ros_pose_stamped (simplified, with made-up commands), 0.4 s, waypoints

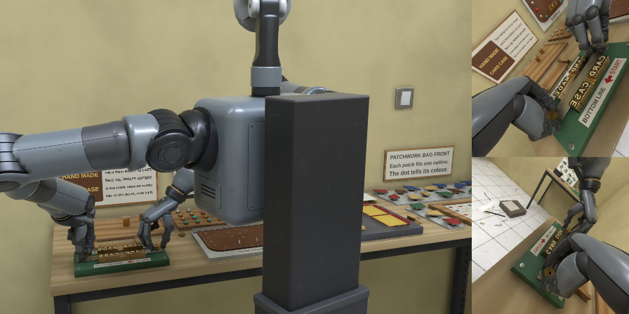R 443 83 44, 0 3 -100, 16 99 3, 17, tips 17 29 123, 25 61 125, 6 63 124, -13 42 57. L 496 274 44, 3 -2 -100, -77 64 -3, 17, tips 17 -28 123, 25 -61 125, 6 -61 125, -14 -42 57. Base. Camera -795 635 578, 82 -54 -21, -55 -83 0
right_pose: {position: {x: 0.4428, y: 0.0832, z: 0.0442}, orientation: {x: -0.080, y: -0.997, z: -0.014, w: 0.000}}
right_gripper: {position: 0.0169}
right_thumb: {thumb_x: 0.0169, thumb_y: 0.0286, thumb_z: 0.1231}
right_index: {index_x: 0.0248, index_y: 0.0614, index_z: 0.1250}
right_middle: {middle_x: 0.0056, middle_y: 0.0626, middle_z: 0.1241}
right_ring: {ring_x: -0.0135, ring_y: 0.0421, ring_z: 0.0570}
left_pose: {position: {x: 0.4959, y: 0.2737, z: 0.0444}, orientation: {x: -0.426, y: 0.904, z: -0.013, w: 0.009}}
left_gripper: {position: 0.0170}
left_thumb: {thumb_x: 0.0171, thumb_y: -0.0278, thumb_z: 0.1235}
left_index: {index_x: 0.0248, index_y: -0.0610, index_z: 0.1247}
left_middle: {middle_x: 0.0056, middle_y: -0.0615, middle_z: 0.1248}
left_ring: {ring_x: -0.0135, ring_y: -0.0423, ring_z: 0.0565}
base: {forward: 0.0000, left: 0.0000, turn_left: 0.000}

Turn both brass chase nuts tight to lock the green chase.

right_pose: {position: {x: 0.4431, y: 0.0820, z: 0.0442}, orientation: {x: -0.332, y: -0.943, z: -0.014, w: -0.005}}
right_gripper: {position: 0.0021}
right_thumb: {thumb_x: 0.0187, thumb_y: 0.0480, thumb_z: 0.1168}
right_index: {index_x: 0.0238, index_y: 0.0508, index_z: 0.1211}
right_middle: {middle_x: 0.0056, middle_y: 0.0556, middle_z: 0.1209}
right_ring: {ring_x: -0.0133, ring_y: 0.0413, ring_z: 0.0577}
left_pose: {position: {x: 0.4947, y: 0.2768, z: 0.0441}, orientation: {x: -0.186, y: 0.982, z: -0.009, w: 0.003}}
left_gripper: {position: 0.0020}
left_thumb: {thumb_x: 0.0181, thumb_y: -0.0468, thumb_z: 0.1174}
left_index: {index_x: 0.0238, index_y: -0.0500, index_z: 0.1207}
left_middle: {middle_x: 0.0056, middle_y: -0.0522, middle_z: 0.1207}
left_ring: {ring_x: -0.0134, ring_y: -0.0424, ring_z: 0.0562}
